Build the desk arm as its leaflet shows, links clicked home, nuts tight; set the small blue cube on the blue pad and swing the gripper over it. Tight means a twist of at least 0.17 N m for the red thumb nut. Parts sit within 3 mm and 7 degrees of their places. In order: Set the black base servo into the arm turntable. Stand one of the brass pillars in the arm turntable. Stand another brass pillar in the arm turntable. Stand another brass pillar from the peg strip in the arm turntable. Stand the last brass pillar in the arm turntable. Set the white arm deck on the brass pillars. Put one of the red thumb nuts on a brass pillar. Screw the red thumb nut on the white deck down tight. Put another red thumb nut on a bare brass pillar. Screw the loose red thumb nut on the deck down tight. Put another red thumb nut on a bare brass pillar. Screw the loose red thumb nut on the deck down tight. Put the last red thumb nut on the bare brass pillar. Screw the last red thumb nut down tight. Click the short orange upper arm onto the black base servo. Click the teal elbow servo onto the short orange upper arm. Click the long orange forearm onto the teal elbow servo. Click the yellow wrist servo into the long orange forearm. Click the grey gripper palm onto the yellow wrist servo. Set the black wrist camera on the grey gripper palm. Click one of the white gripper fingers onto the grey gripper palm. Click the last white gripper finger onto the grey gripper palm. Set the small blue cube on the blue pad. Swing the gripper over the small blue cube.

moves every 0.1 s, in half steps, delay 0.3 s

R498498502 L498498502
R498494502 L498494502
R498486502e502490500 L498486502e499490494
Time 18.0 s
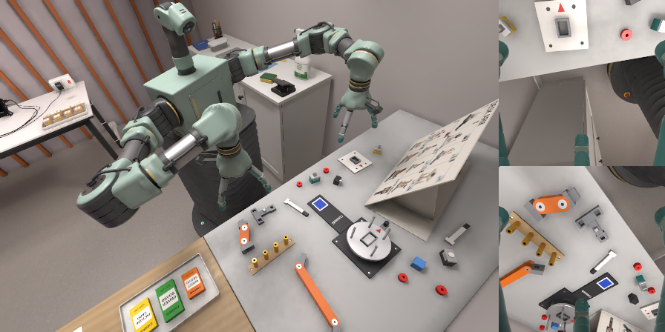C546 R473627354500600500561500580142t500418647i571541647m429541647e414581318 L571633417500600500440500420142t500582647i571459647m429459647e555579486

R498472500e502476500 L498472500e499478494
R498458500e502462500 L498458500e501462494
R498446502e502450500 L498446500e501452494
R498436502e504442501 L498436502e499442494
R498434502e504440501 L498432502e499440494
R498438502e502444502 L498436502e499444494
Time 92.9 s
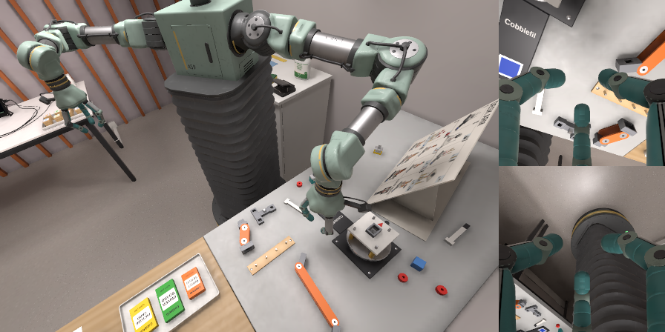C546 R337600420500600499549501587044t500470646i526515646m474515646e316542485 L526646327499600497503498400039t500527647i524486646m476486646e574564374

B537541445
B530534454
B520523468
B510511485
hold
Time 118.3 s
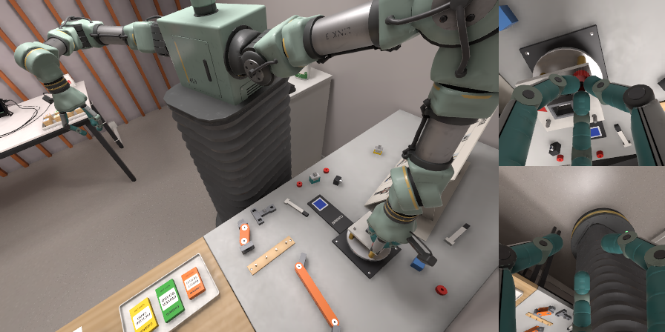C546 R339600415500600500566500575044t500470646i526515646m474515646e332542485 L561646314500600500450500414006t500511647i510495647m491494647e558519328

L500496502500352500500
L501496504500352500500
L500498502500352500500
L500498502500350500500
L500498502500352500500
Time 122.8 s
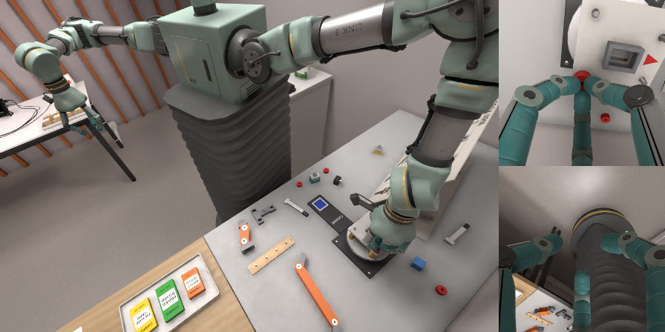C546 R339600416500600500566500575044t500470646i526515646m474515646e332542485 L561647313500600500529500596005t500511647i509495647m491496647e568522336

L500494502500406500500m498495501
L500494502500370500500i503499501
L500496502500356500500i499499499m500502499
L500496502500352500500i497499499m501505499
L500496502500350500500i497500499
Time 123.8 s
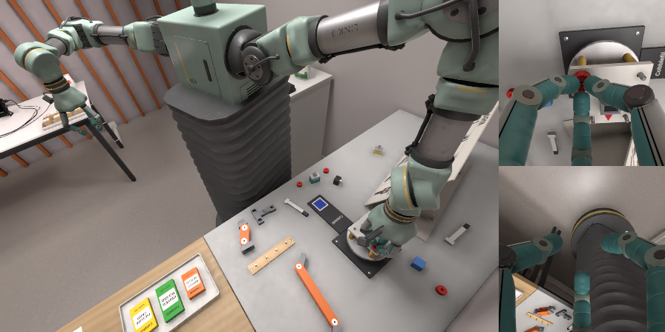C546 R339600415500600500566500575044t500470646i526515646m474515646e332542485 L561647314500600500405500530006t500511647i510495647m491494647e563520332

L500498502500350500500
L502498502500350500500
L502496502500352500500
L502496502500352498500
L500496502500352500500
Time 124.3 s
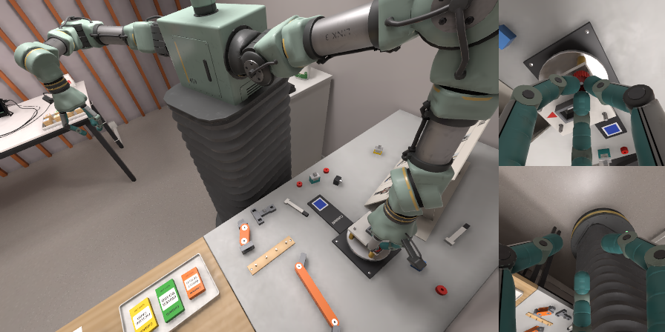C546 R339600415500600500566500575044t500470646i526515646m474515646e332542485 L561647314500600501432500427006t500511647i510495647m491494647e559519328

L501498504500350500500
L501498504500350500500
L501498504500352500500
L500498502500352500500
L500498502500352500500
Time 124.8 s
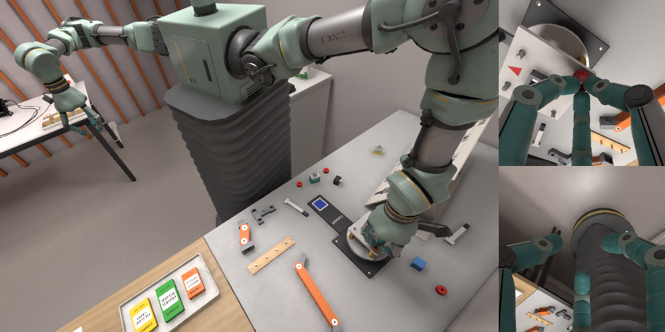C546 R339600415500600500566500575044t500470646i526515646m474515646e332542485 L561647314500600500536500407006t500511647i510495647m491494647e556519325

L500496502500352500500
L500496502500352500500
L500498502500350500500
L500500502500350500500
L500502502500360500500
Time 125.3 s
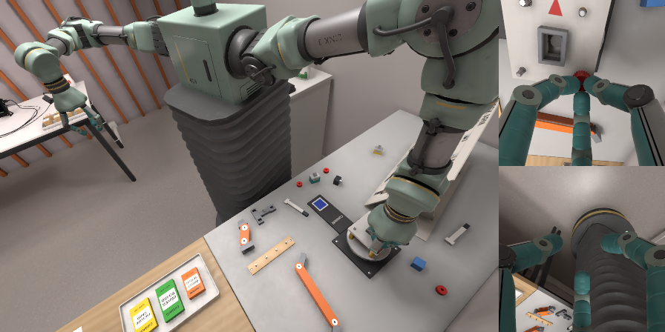C546 R339600415500600500566500575044t500470646i526515646m474515646e332542485 L561647314500600500600500492006t500511647i510495647m491494647e553518324

L500508502500402500500
L500514502500458500500
L501512504500534500500
L501512504500596502500
L503512506500634502500i500499501
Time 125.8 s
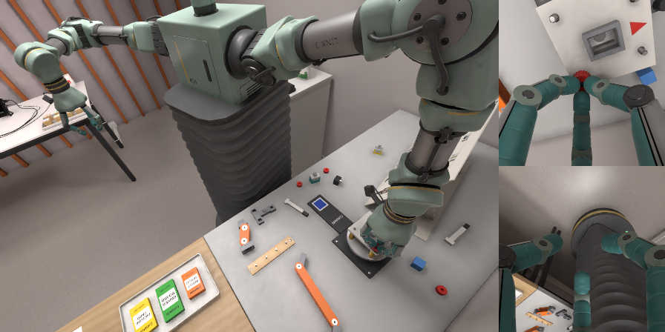C546 R339600415500600500566500575044t500470646i526515646m474515646e332542485 L561647313500600500571500571005t500511647i510495646m491495646e551519322

L503510506502650500500t500499499
L503510504502652500500m499498501
L503512504502654500500
L503512504500654500500
L505510503500654500500i501500502m499497502
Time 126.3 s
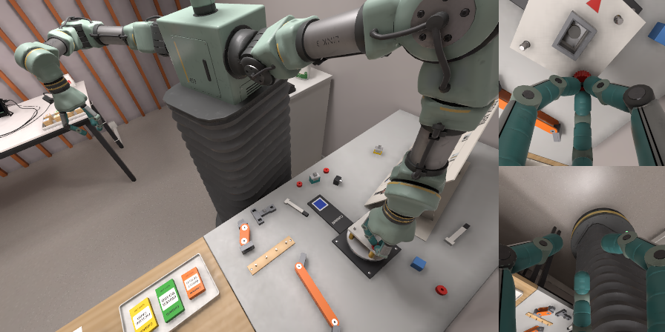C546 R339600416500600500566500575044t500470646i526515646m474515646e332542485 L561648313500600500600500492005t500511647i508494646m491496646e553520323

L504510501500654500500i502500502
L504510501500654500500
L504512499500654500500
L504512501500654500500i503500502m500497502
L502512500500654502500
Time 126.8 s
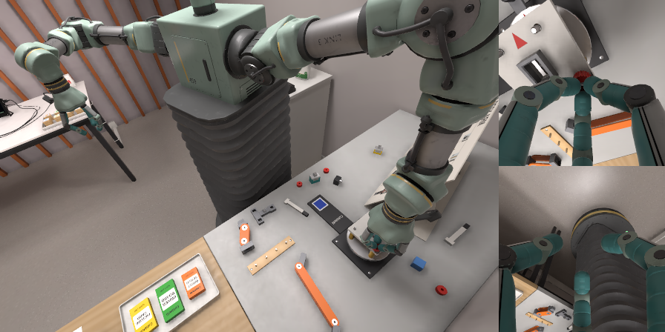C546 R339600416500600500566500575044t500470646i526515646m474515646e332542485 L561647314500600500537500407005t500511646i508494646m491496646e555520324

L502512500500654502500m499497502
L504512499500654502500i503501502m499496502
L504512499498654502500i503501502
L502512500498654502500i504501502
L502512500498654502500
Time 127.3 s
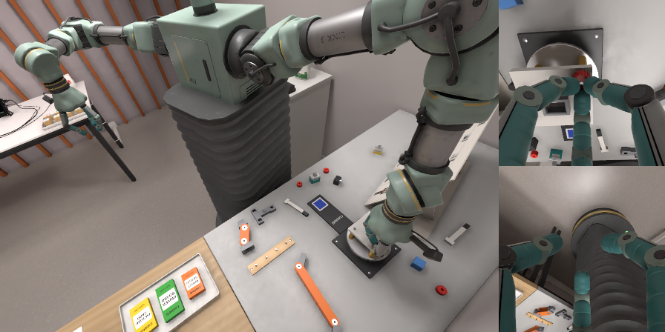C546 R339600416500600500566500575044t500470646i526515646m474515646e332542485 L561647314500600501432501427005t500511646i508494647m491495647e558520327

L502514500500654500500
L500514500500654500500i505501501
L500514500500654502500
L500512500500654502500i505501502m498496502
L500512498500654502500m498496502
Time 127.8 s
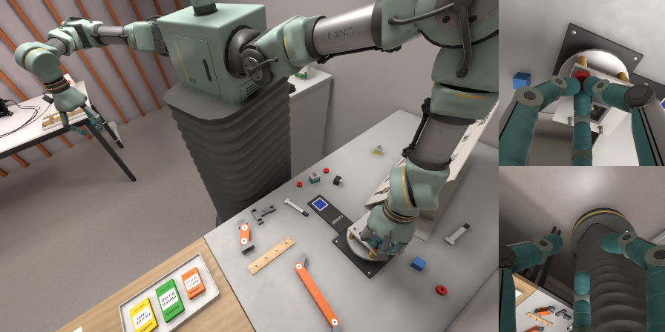C546 R339600416500600500566500575044t500470646i526515646m474515646e332542485 L561647314501600500404501529004t500511646i508494647m491495647e562521331

L498512500500654502500
L498512500500654502500m497495502
L498512502500646502500i505501502
L498512502500606502500
L498512502502558500500
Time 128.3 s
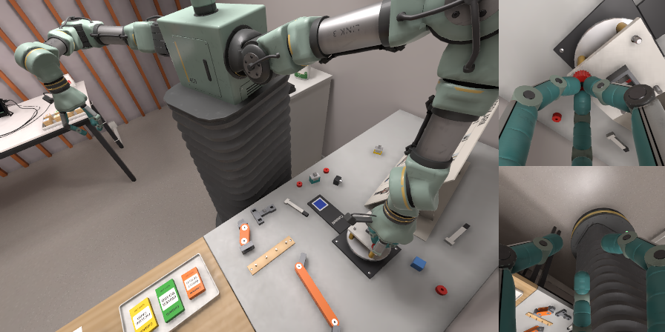C546 R339600415500600500566500575044t500470646i526515646m474515646e332542485 L561648313500600500484500599004t500511646i508495646m491495646e567522335

Li506501502
Lm497494502
Lt500500501
L501510504t500505501i511499503m493491503
L501504504t500512500i518495502m486487502
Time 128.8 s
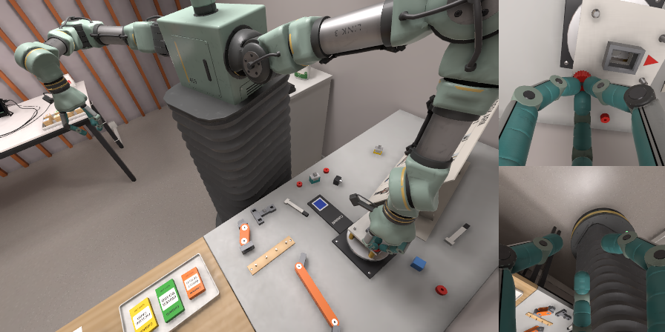C546 R339600415500600500566500575044t500470646i526515646m474515646e332542485 L561648313501600500529500596004t500511646i508494646m491495646e567522335

L501498504500496502500i520494502m485486502
L500496502500462502500t500506500i519493503m486490502
L500494500500420500500i502497500m498502500
L500494502500390500500i494500499m503506499
L500496502500380500500i492501499m505506499
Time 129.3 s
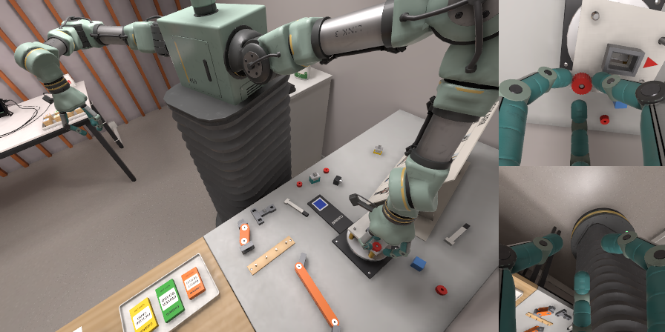C546 R339600415500600500566500575044t500470646i526515646m474515646e332542485 L561648314500600500524500597036t500522647i526490648m478483648e568522335

L500496502500376500500
L502498502500376500500
L500498502500376500500
L500498502500376500500
L500496502500376500500
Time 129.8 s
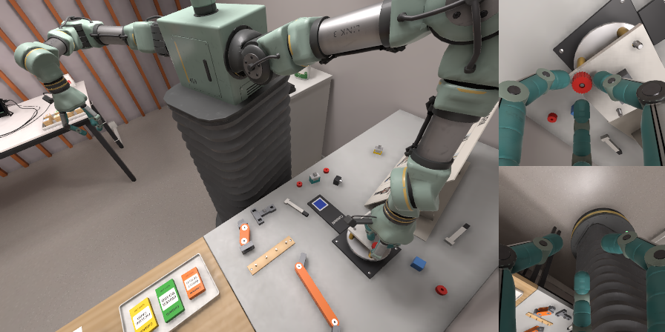C546 R339600415500600500566500575044t500470646i526515646m474515646e332542485 L561648314500600500441499581028t500522647i519489647m481489647e565521333

L500496502500382500500
L500498502500416500500
L500498502
hold
hold
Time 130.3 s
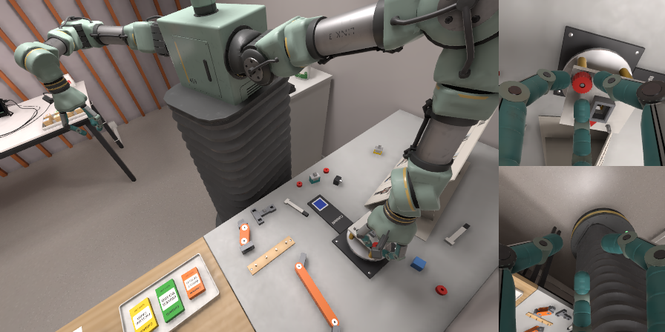C546 R339600415500600500566500575044t500470646i526515646m474515646e332542485 L561648313500600500400500507027t500522647i519489647m481489647e561520330

hold
L501504504500500498500
L501512506
L501516506
L501514504498500500500t500495500i496502500m504502500
Lt500494500i495503500m505503500
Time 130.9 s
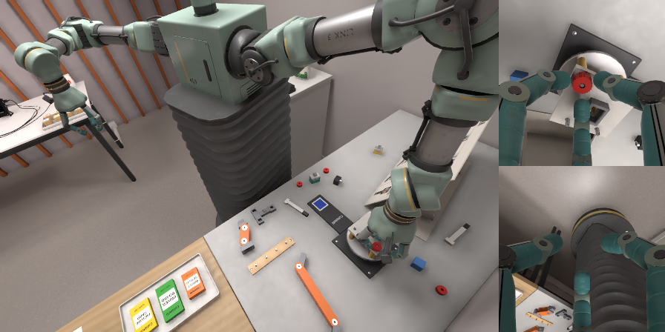C546 R339600415500600500566500575044t500470646i526515646m474515646e332542485 L561648314500600500400500501027t500522647i519489647m481489647e560521328

Lt500494500i495503500m505503500
Lt500499500m504503500
Lt500500499i499500499m505503500
L502500502t500492496i491505495m507504496
Lt500485493i483510490m514508491
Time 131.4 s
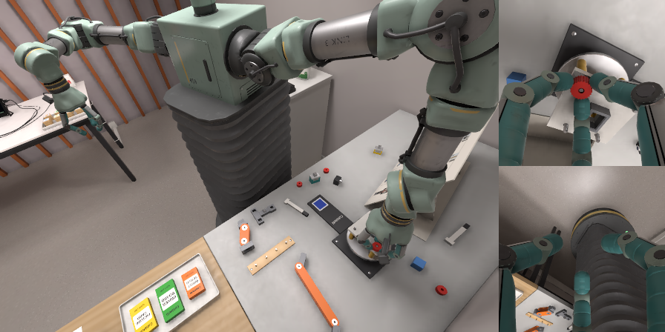C546 R339600415500600500566500575044t500470646i526515646m474515646e332542485 L561650314500600499400500501019t500518648i516491648m486492647e559522327

Lt500483492i480511488m516509489
L502498500500502500500t500486494i482510490m514508491
L502498500500514500500t500486493i481511489m516509490
L502498500500530500500t500484492i479513487m518510488
L502498500500542500500t500486493i481512489m516509490
L502498502500546500500t500489495i485511491m514506492
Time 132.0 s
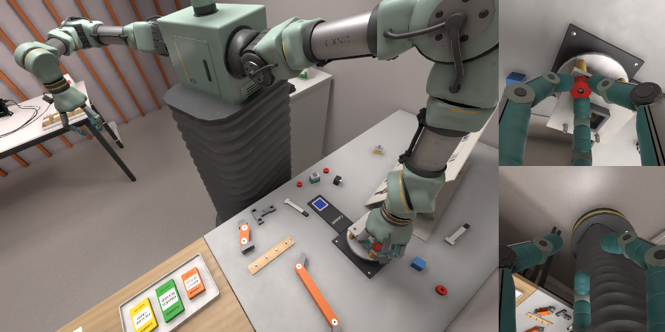C546 R339600415500600500566500575044t500470646i526515646m474515646e332542485 L561651314500600500400500502015t500515646i515491647m487493646e560523327

L502498502500546498500m515505492
L502498502500546498500t500487494i486514490m518505490
L502498502500546500500t500485493i484515489m521506489
L502498502500546500500t500484492i482516487m523506487
L502498502500548500500i482517487
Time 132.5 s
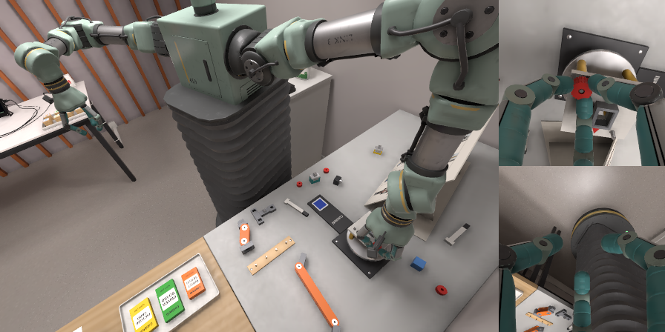C546 R339600415500600500566500575044t500470646i526515646m474515646e332542485 L561651314500600500405500532015t500516646i513490646m486495646e561523328

L502498502500548500500
L500498502500546500500i483517487
L500498502500546500500
L500498502500546500500i483518487m524505487
L500498502500548500500
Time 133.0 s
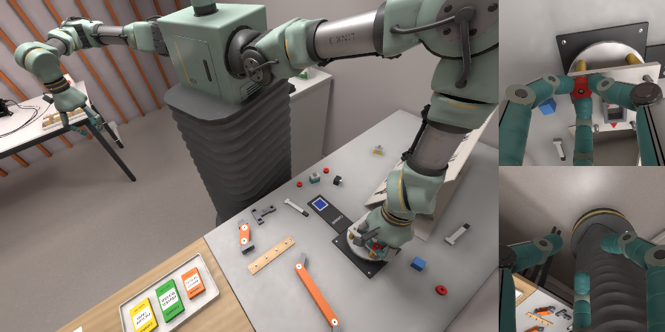C546 R339600415500600500566500575044t500470646i526515646m474515646e332542485 L561651314500600500422500563015t500515646i513490646m486495646e563523330

L500498502500548500500
L500498502500544498500i484519487m525503487
L500498502500532498500
Li485521487m525502487
hold
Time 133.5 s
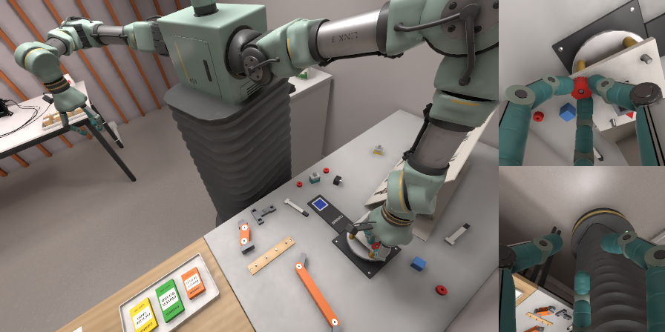C546 R339600415500600500566500575044t500470646i526515646m474515646e332542485 L561651314500600500448500585015t500515646i512489646m486496646e565524331

Li485522487m526501487
hold
L500498502500498500500t500488494i486514490m519504490
L500498502500490500500t500496498i496506497m507500497
L500498502500478500500t500501500i500499500m499500500
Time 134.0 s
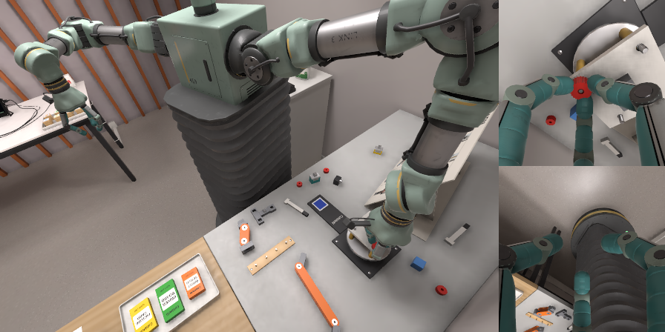C546 R339600415500600500566500575044t500470646i526515646m474515646e332542485 L561651314501600500457501590015t500515646i512489646m486495646e564523331

L500498502500470500500t500502500i502499500m498499500
L502498502500462500500t500503500i503499500m498499500
L502498502498444500500t500504500i503499500m497498500
L502498502498422500500i503498500
L500498502498406500500t500503500m498499500e483494487
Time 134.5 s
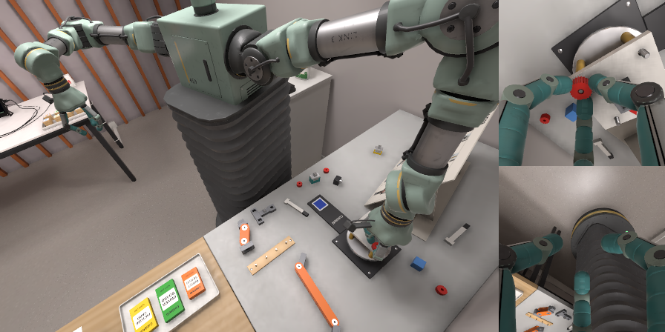C546 R339600415500600500566500575044t500470646i526515646m474515646e332542485 L561651314501600500445500584019t500517646i514488647m483494646e564523331

L500498502500400502500i501499500e483500485
L500498502500400502500
L500498502500406500500t500497500i498505500m504499500
L500498502500434500500t500496500i497505500m505499500
L500498502500466500500t500496500
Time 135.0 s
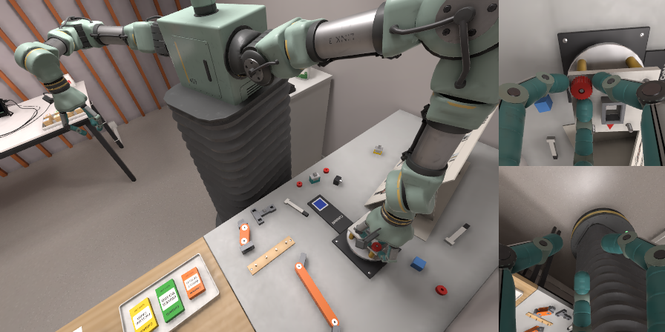C546 R339600415500600500566500575044t500470646i526515646m474515646e332542485 L561651314500600500407500537026t500521646i517486646m481493646e561523328

Lt500496500i496503500m504502500
L502498502t500501500i500501499m501501500
Lt500495498i492505496m506504497
Lt500489494i485509491m514508492
Lt500483491i479512487m519510488
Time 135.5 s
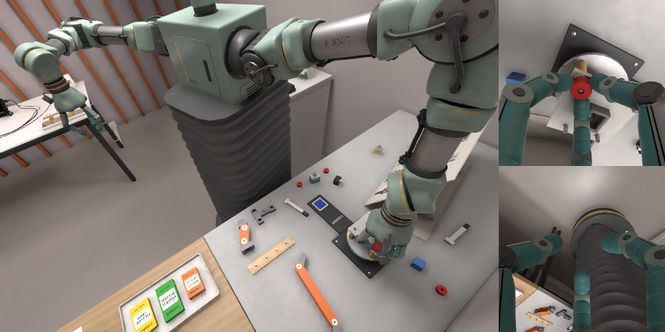C546 R339600415500600500566500575044t500470646i526515646m474515646e332542485 L561651314500600500400500501019t500517647i515490647m486492647e559522327

L502498502500502500500t500484492
L502496502498510500500t500488494i483509490m515508491
L502496502498522500500t500490495i485508492m513507493
L500496502500530500500
L500496502500532498500t500490496i487508493m512505494
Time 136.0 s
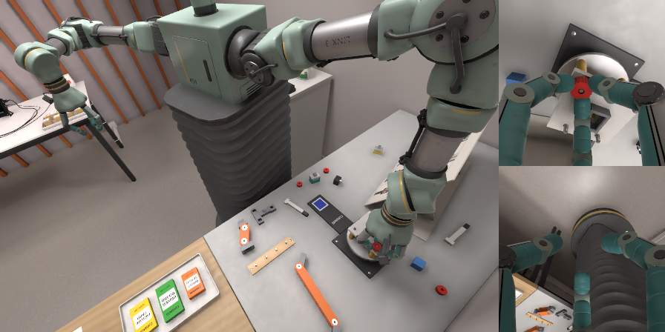C546 R339600415500600500566500575044t500470646i526515646m474515646e332542485 L561651314500600500400500503015t500516646i514491646m487493645e560523327

L500496502500532500500i487509493
L500496502500532500500t500489495i487511492m515504492
L500498502500532500500t500488494i486512491m517505491
L500498502500532500500t500487493i485514489m520505489
L500498502500534500500t500486493i484515489m521505489
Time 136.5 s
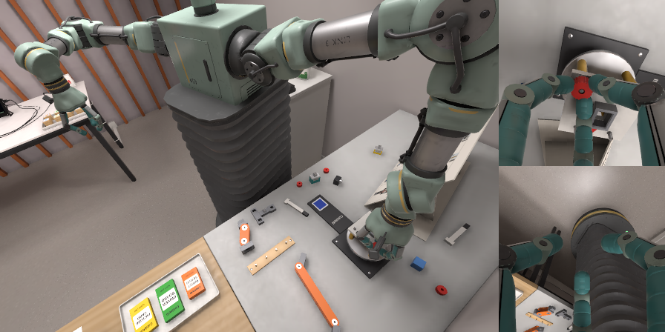C546 R339600415500600500566500575044t500470646i526515646m474515646e332542485 L561651314500600500403500525016t500516646i513490646m485495646e560523328

L500498502500532500500i485516489m522504489
L502496502500522500500i486517489m523503488
Li487518489m523501488
L500496502500504500500
Li488519489m524500488
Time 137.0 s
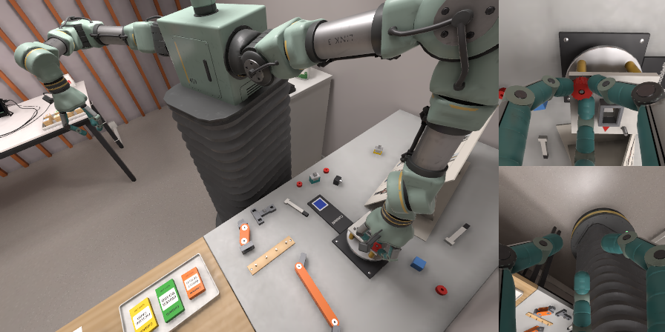C546 R339600415500600500566500575044t500470646i526515646m474515646e332542485 L561651314500600500411500546015t500516645i511489646m485497645e562523329

hold
hold
L500496502500510500500i488520489m524499488
L500496502500518500500
L500496502500526500500
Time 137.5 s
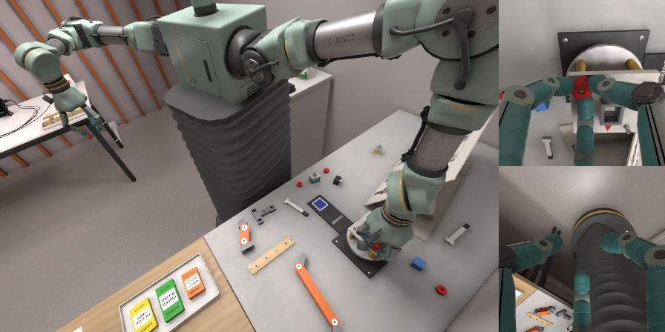C546 R339600415500600500566500575044t500470646i526515646m474515646e332542485 L561651314500600500412500547015t500516646i511489646m485496645e562523329

L500496502498526500500t499486493i489521489m525498488
L500496502498520500500
hold
L500498502500504500500t499486493i489522488
Lt499485492m519506489
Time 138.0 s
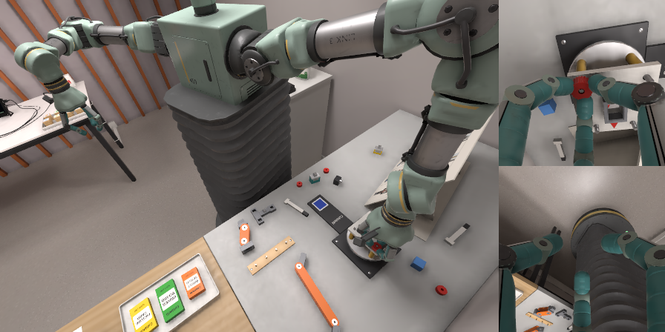C546 R339600415500600500566500575044t500470646i526515646m474515646e332542485 L561651314500600499420500560015t500516646i512489646m486495645e562523329

Lt499485493m517508490
L500498502500500500500t499489495i489514492m513506493
L500498502500490500500t500496498i497506498m505502498
L498498502500478500500t500501500i501500500m500499500
L500498502500470500500t500502500i502499500m499499500
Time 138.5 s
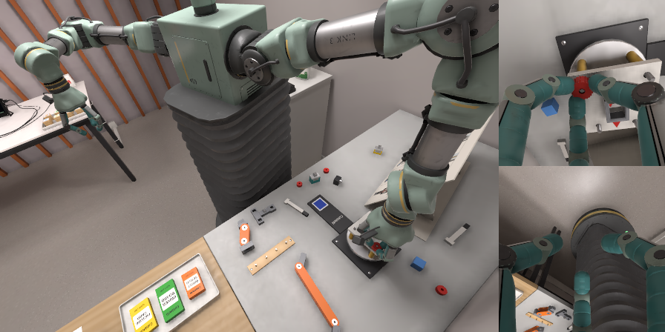C546 R339600415500600500566500575044t500470646i526515646m474515646e332542485 L561651314500600500420500560015t500516646i512490646m491489645e563523330

L500498502500468500500t500503500i503499500m498498500
L500496502500474500500t500503500
L500494502500482500500i502500500
hold
Li503500500m496501500
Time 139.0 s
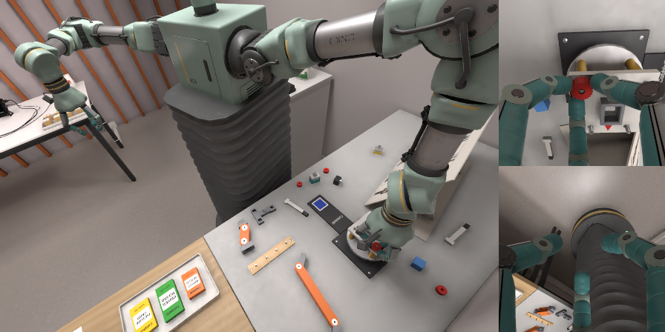C546 R339600415500600500566500575044t500470646i526515646m474515646e332542485 L561651314500600500410500544021t500520646i514488646m488487645e562523329

Lm495502501
Lt500501501i503501501m495502501
hold
L500494502m498501500
L500476502500498500500m498500500
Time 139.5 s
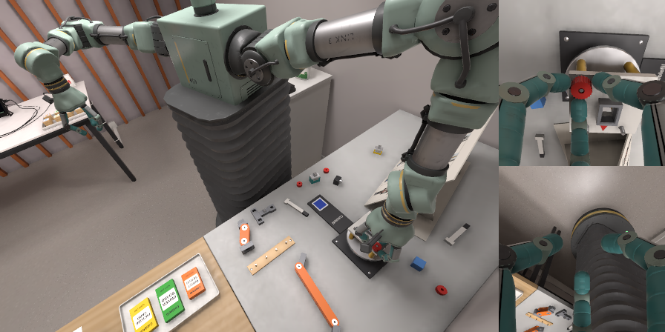C546 R339600415500600500566500575044t500470646i526515646m474515646e332542485 L561650314500600500409500541025t500521646i518488646m484488646e562523329

L502458502500496500500t500504500i503498500m496498501
L506452501498484500500
L512462498498468500500
L521480492500442500500m498500500
L530496487500422500500
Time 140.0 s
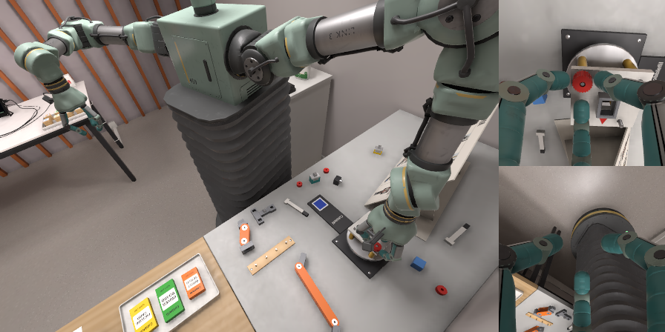C546 R339600415500600500566500575044t500470646i526515646m474515646e332542485 L561645314500600500407500538032t500525647i521488647m480488647e563518332

L535508482498404500500
L539516481498396500500
L541518481498390500500
L543516480498388500500
L543514480498388500500
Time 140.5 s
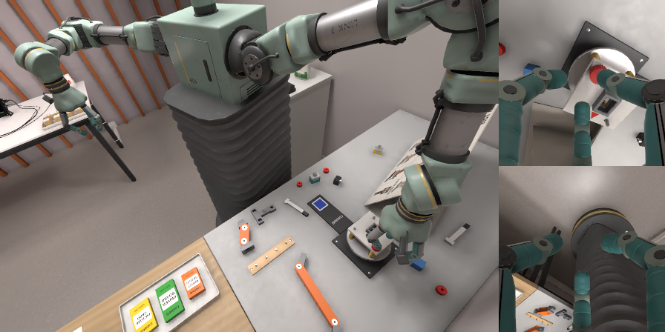C546 R339600415500600500566500575044t500470646i526515646m474515646e332542485 L567644311500600499402500481035t500526647i522487647m478488647e565519334

L543512480498388500500
L541512481498390500500
L541512481496390501500
L541510481496390501500
L541508481496388501500
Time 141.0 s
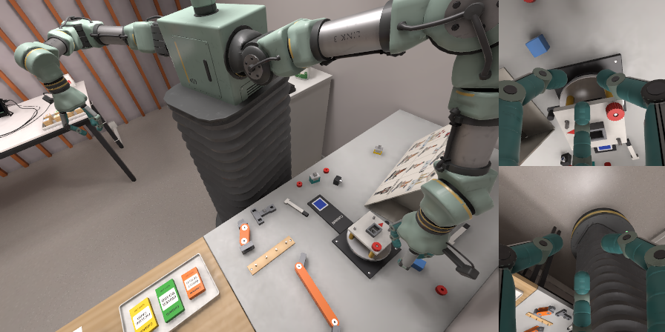C546 R339600415500600500566500575044t500470646i526515646m474515646e332542485 L577648306501600499449499414035t500526647i522487647m478488647e566525333

L541504481496388501500
L541504481496388503500
L541508481496388503500
L541512481496390503500
L541520481496390503500
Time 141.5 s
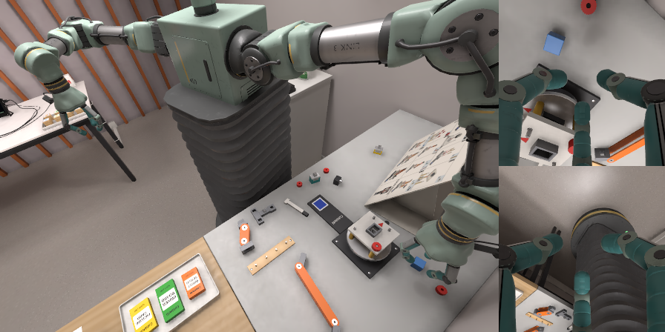C546 R339600415500600500566500575044t500470646i526515646m474515646e332542485 L586651301502600497530497405035t500526647i522487647m478488647e566529330

L541528481496390503500
L541534481496390503500
L540534483496394503500
L534530486496410503500
L527522489496430501500
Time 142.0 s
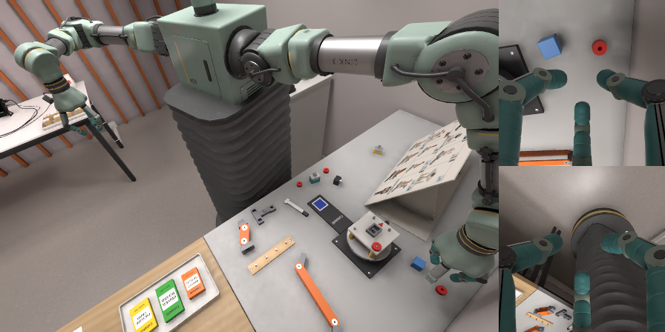C546 R339600415500600500566500575044t500470646i526515646m474515646e332542485 L595656296502600497591497459035t500526647i522487647m478488647e565539327

L515512495498458500500
hold
hold
hold
hold
